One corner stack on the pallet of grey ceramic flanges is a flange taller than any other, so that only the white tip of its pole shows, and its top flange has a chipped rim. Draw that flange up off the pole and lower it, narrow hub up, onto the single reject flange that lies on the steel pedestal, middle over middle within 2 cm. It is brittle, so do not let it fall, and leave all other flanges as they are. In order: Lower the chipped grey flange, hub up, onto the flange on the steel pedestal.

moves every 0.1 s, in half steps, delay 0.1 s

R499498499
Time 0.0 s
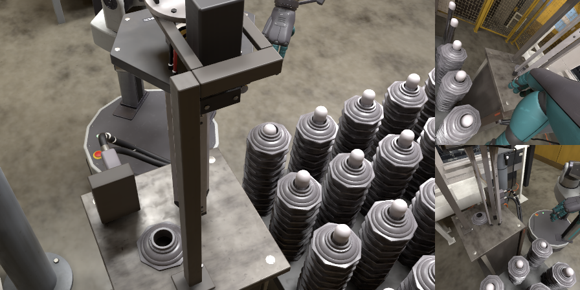C550 R548724512500600500466500406093t515490622i521603619m504605623r487605619l472601598e532683551

Rt500498500i500502499
R496500499t500491498i500510495m500506497r500503499
R496500499t499482493i500522486m500513492r500506497l499506496
Rt500479488i500522483m500519487r500519488l499511492
Rt501483487i500516485m500518486r500522483l498517485
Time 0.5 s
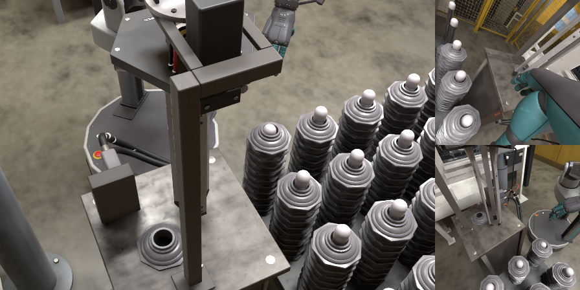C550 R548724512500600500467500406093t514473616i521624608m504618615r487614615l471607595e532683551

Rt499490489m500511490r500520484l498515485
Rt500495494m500508492r500508492
Rt500498497r500503496l499504494
Ri500499501m500501500r500499501
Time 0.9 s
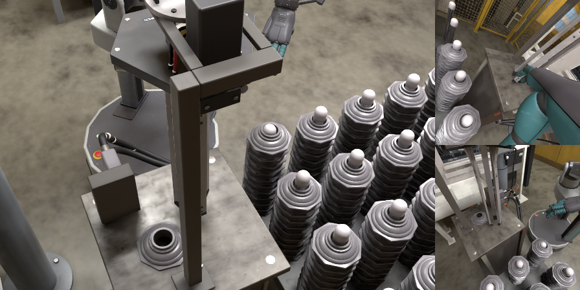C550 R548724512500600500467500406093t514463606i521630599m504630604r487631601l469621580e532683551

R498512496503500497500t500503501i500495504m500495505r500494506l502496505
R497536492507500493500t500507504i500492507m500491508r500490509l502496505
R497564483512498490500t500509508i500490509m500489509r500493505l501496505
R498590479516496485500i500495504m500495504r500494505l501496505
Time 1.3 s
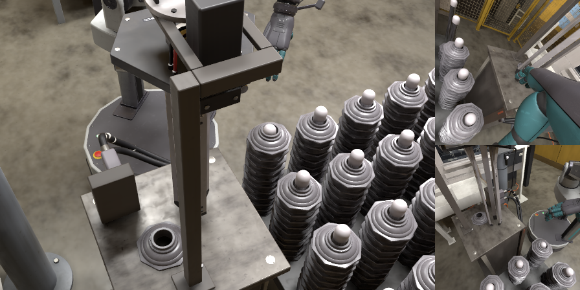C550 R548731510504600505467506406093t515469609i521623606m504623611r487623608l470618584e530688548

R498606476519498482500i500495504m500496503r500496503l501496504
R498610476521498481500t500503502
R498610476521498481500t500505503i500498501m500499500
R498610476521498481500t500512506i500494502m500497501
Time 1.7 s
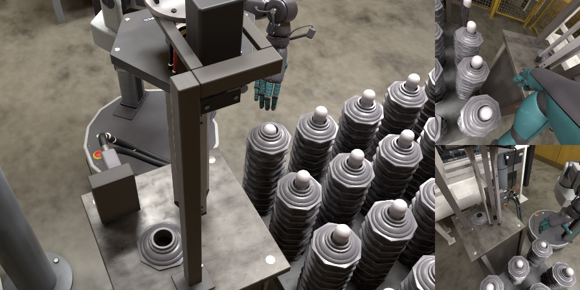C550 R548755506516597519471523407093t515474614i521618610m504619614r487619611l471614588e524705538

R496602477518498481500t500500501i500499500m500500501
R496588480515498484500t500502501i500499501m500500501
R498566485511498488500t501508504i500496503m500497501
R498548487508498491500t500496498i500502500m500501500
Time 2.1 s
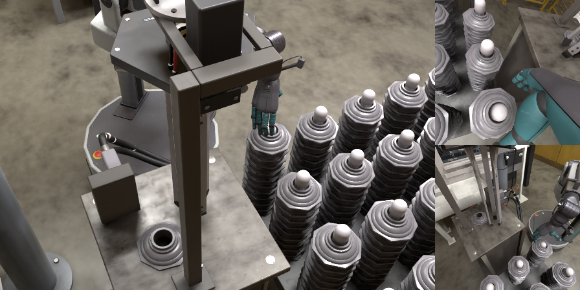C550 R549772503526592530475536410093t515479617i521616611m504619615r487619611l471614588e520717532

R498526493t500495497m500501500
R497510497501500499500m500502499
Ri500501499
hold
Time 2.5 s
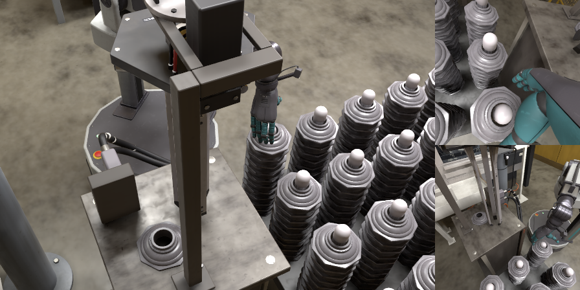C550 R549777502528590533477539411093t515476615i521618610m504619614r487619611l471614588e519723529

hold
hold
R497498497
hold
R497498497
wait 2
R494524495
R491552492500502500500
R491566492
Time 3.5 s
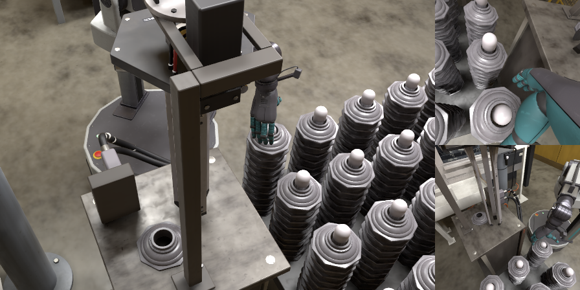C550 R548779501528590533477539411093t515476615i521617610m504619614r487619611l471614588e518724528

R493564493
R496554496
R497540497
R499522499
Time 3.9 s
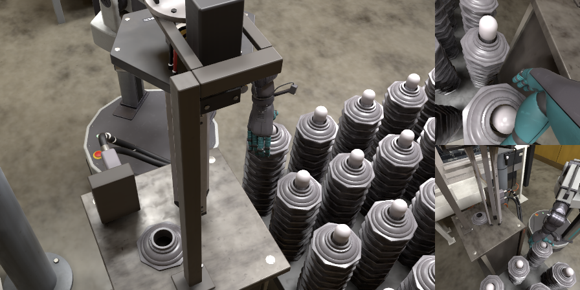C550 R547792500528590533476539411093t515476615i521617610m504619614r487619611l471614588e518735527

hold
hold
hold
Rt500504501i500497502m500497502r500496503l500499501
Rt500505502i500495504m500496504r500494504l500498502
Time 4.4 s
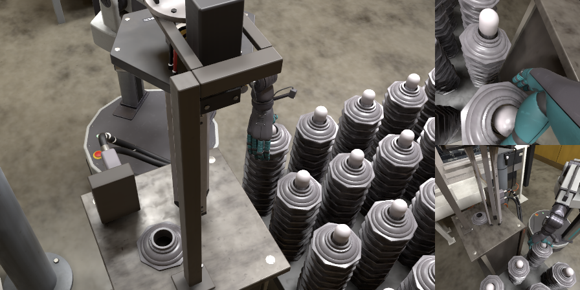C550 R547795500528590532476539411093t515477616i521617611m504618614r487619612l471614588e518738527

Rt500505502m500496503r500494504
Rt500504502i500495503m500495503r500494504l501497503
Rt500502501i500494504m500494504r500495503l501497503
Ri500494503m500495503r500494503l500495504
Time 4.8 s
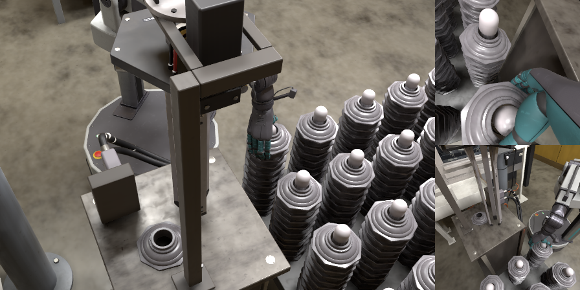C550 R547795500528590532476539411093t515482618i521611615m504612619r487611617l472611592e518738527

Rt500501501i500497502m500495503r500493503l500495503
Rt500502501i500499500m500494503r500499500l500496503
Rt500504502i500500499m500495502l500495503
Rt500504502m500499500l500496503
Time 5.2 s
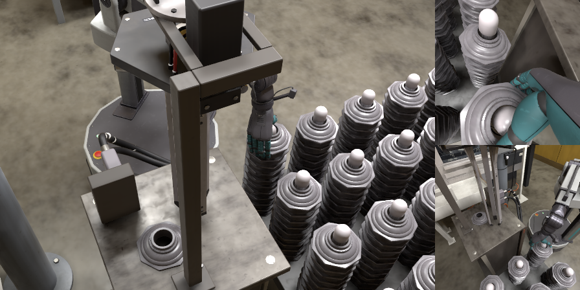C550 R547795500528590532476539411093t515485619i521609616m504607622r487609617l472605596e518738527

Rt500504502r500501500l500496503
Rt500505502i500501500r500501500l500497502
Ri500501499
Rt500504500m500499500l500498501
Rt500505501i500497502m500497501r500497501l500501500
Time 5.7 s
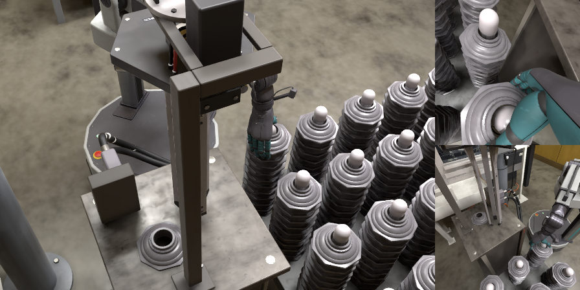C550 R547795500528590532476539411093t515490621i521610615m504608621r487610617l472600599e518738527

Rt500519503i500490504m500492502r500495502
Rt501533502i499484505m500488502r500494502
Rt501536501i499484504m500488502
Rt501536501m500488502l500499500
Ri500484504
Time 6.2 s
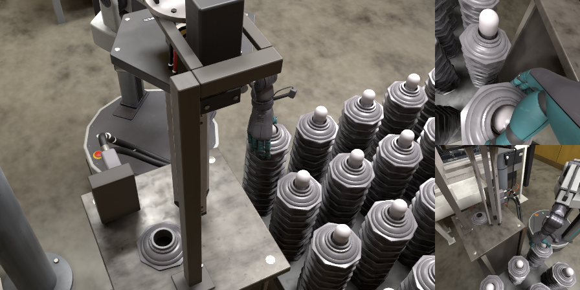C550 R547795500528590532476539411093t515492622i521608616m504607622r487608618l472601599e518737527

Rm501487502
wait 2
R496496499
R494490497
R496480496
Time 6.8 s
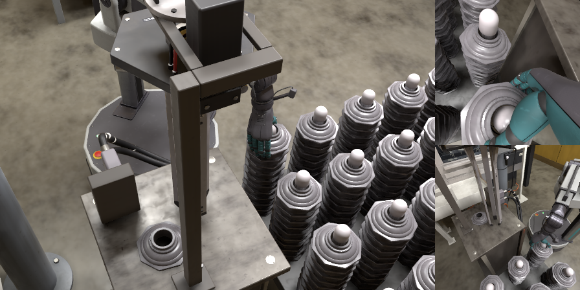C550 R547795500528590533476539411093t516493623i521608616m504607622r487608618l472600599e517737527

R496470496t499535500
R494460497
R494448497
R497440497
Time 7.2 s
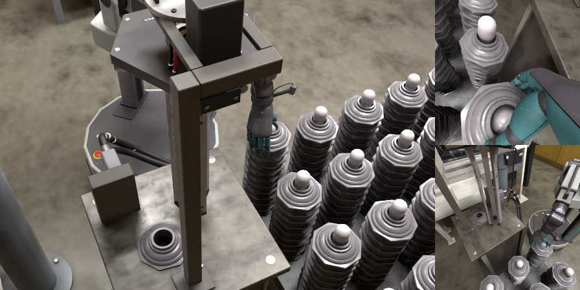C550 R547789500528591532476539411093t516493623i521608616m504607622r487609618l472600599e517731527

R499440499
R499448499
R499458499
R499476499
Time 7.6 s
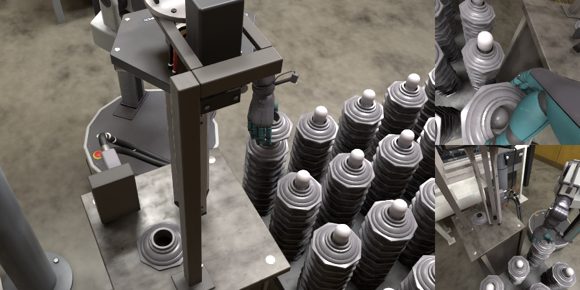C550 R547779500528591532476539411093t515493623i521608616m504607622r487609617l472600599e517724527

hold
R497496497
Rt498534500i500484504m500486502r501494502
R494494497
R483488492500502500500
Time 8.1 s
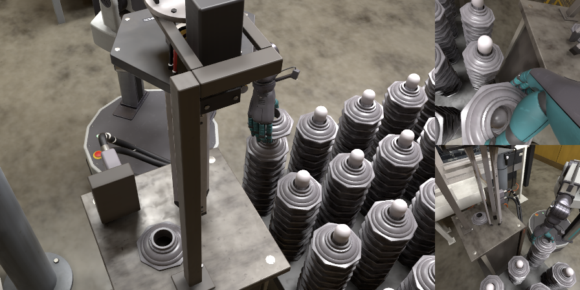C550 R547776499528590532476539411093t515493622i521608616m504607622r487609618l472600599e517722527

R465480481500504500500
R445470471500506500500
R431460463500506500500
R416454455500508500500
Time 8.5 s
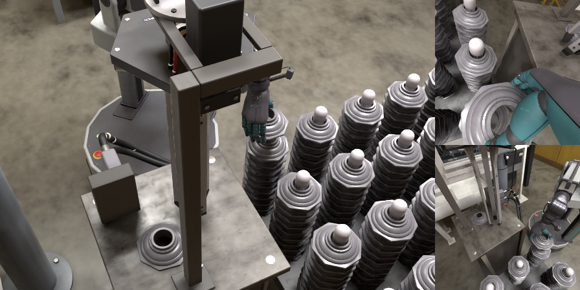C550 R539772495529591531473539412093t514493622i521608616m504607622r488609617l472600599e508718523

R409452451500508500500
R405448449501508501500
R406448451501508501500
R406448451500508500500
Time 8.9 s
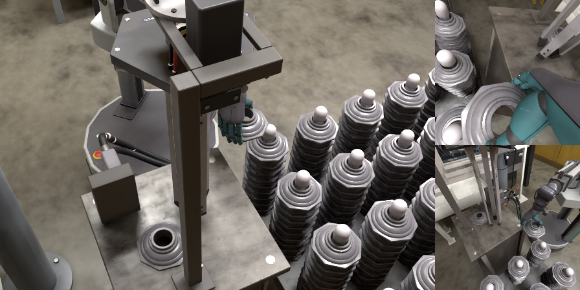C550 R522763487530591530469539413093t514493622i521608616m504607622r488609617l472600599e497712518

R406450451500508500500t501534500i500485504
R405450449500508500500
R406450448500506500500
R406450448501506501500
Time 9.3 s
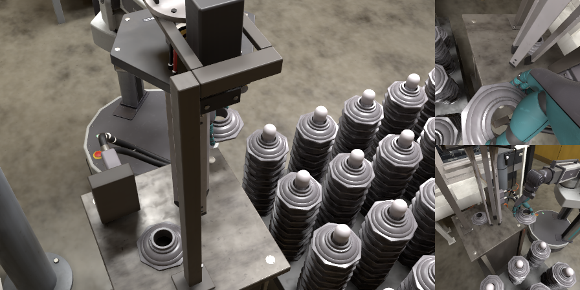C550 R503753477533590528464539415093t515493622i521608616m504607622r488609617l472600599e481703510

R405450449501506501500
R405448449
R406448448500504500500
R409450445500504500500
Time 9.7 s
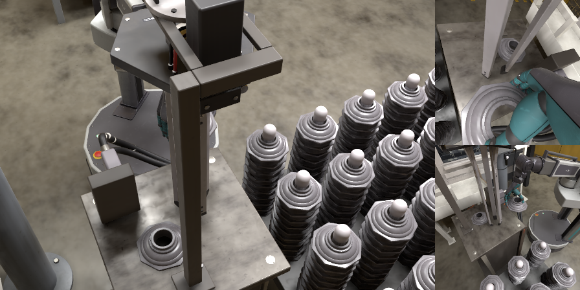C550 R483743466533590527461539417093t515493623i521608616m504607622r488609617l472600599e466695501

R409456442
R410464435499502501500
R411474428
R422486416500502500500
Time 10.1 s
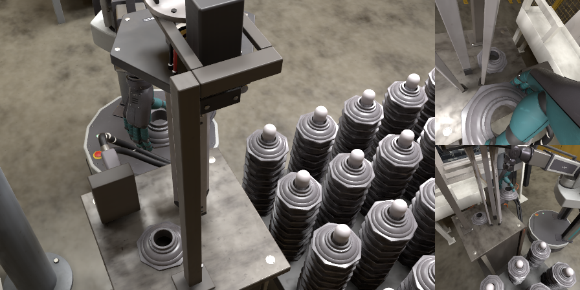C550 R462734453534590526459539417093t515493623i521608616m504607622r488609617l472600599e448686486

R433494407500504500500
R454498397
R474500391499504501500
R496504387500506500500
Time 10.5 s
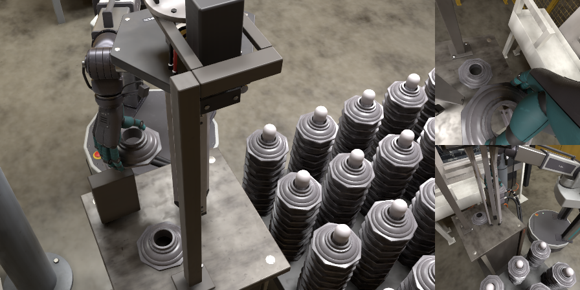C550 R450733433534590526458539418093t515493623i521608616m504607622r488609617l472600599e440685466

R515508388500506500500t499534500i500486504m501485502r500493502
R535514393499508501500
R549526404499510501500
R557550424499512499500r500495502
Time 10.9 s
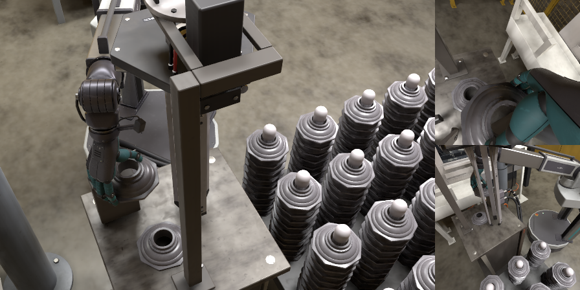C550 R453736410535590525454540421093t515493623i521609616m504607622r487608617l472600599e446687444

R558572444499512499500
R548590466497510500500
R540598483497508500500t499533500r500493502
R531592493499508499500
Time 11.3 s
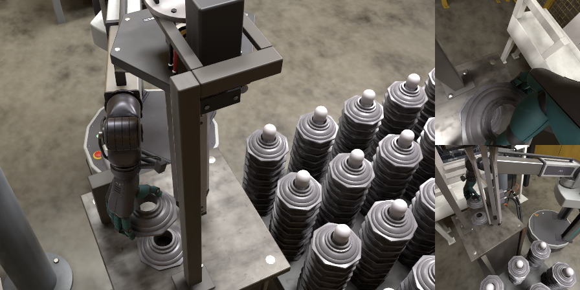C550 R463750399537590522448539424093t515493623i521609616m504607622r487609617l472600599e453698437

R525578496500508500500
R518556498
R511536500500504500500r500495502
R504516501
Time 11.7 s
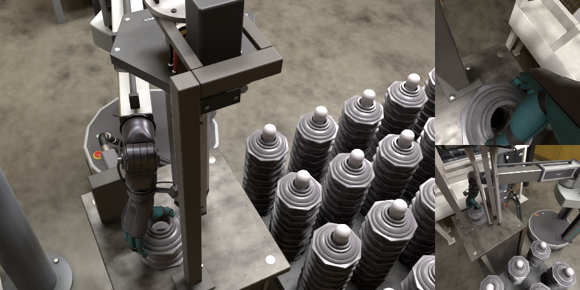C550 R469768398537591520445539426093t515493623i521609616m504607622r487608617l472600599e459715436

hold
Rr500493502
hold
hold
Rt498533500r501495502
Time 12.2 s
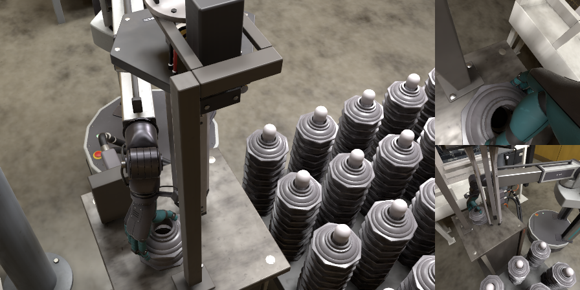C550 R469770398538591519444539427093t515493623i521609616m504607622r487608617l472600599e460716436

hold
hold
Rt499533500m501484502r500493503
hold
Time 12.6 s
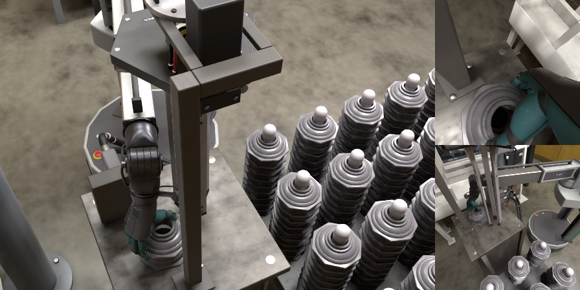C550 R469770398538591519444539427093t514493623i521609616m504608622r488609617l472600599e460716436

Rt500533500r500491503
Rr500490503
R496500502
R496512502
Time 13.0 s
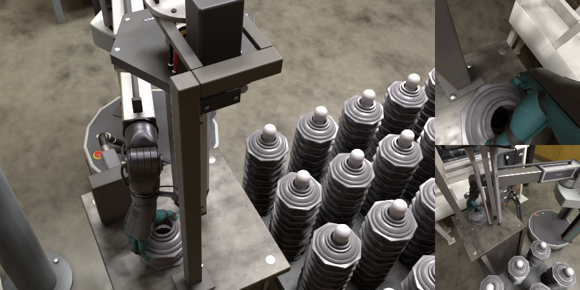C550 R469770398538591519444539427093t515493623i521609616m504607622r487608618l472600599e460716436

R496520502i500487504r500492503
R496520502
R497516500
R497512500r501490503
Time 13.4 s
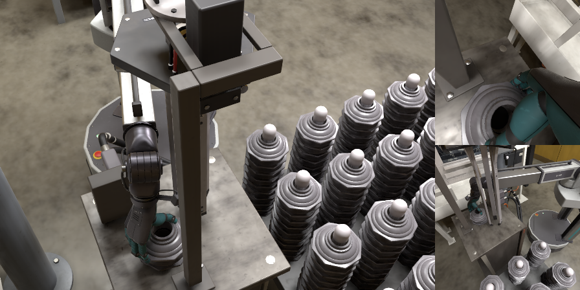C550 R469774398538591519444539427093t515493623i521609616m504607622r487609618l472600599e459719437

R497506500
R497500500
hold
Rt498533500r500492503
hold
R499500501t499517501i500494502m500492501r500496501
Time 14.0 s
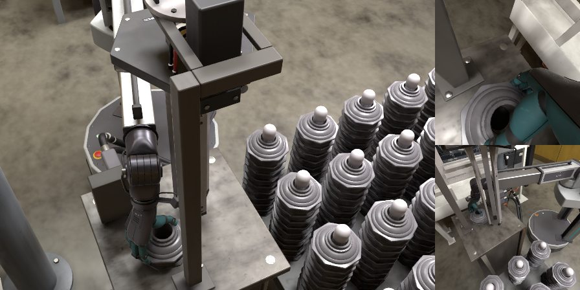C550 R469776398538590520444539427093t516493623i521609616m504607622r487609618l472600599e459721436

Rt501500500i500499500m500499500r500499500
Rt500499500i500501500m500501500r500500499l500501500
Ri500501500r500501500l500501499
Rt499500499i500501499m500501499r500501500l500502499
Rt499500499r500501499
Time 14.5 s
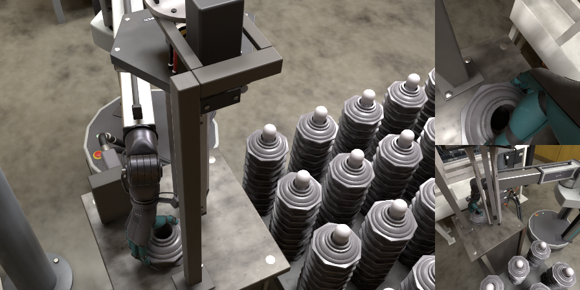C550 R469776398538590520444539427093t516490622i521611616m504609622r487610617l471601598e459722436

Rt499495497i500504496m500504496r501501498l500505497
Rt499489494i500507494m500508494r500508494l500508494
Rt502488495i500507495l500508494
Rt499492497i500504498r500505497l500506495
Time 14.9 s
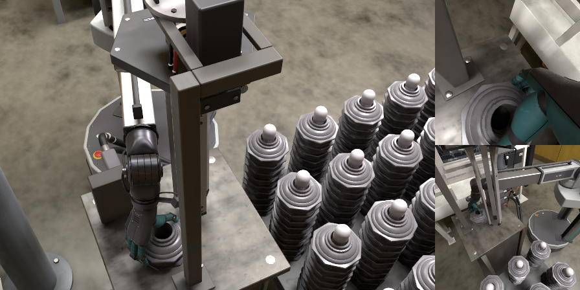C550 R469776398538591519444539427093t516481617i521617610m504617616r487617612l471609593e459722436

Rt499497499i500500501
Rt499499499l500502498
R497490497i500498501
R496472496i500498501
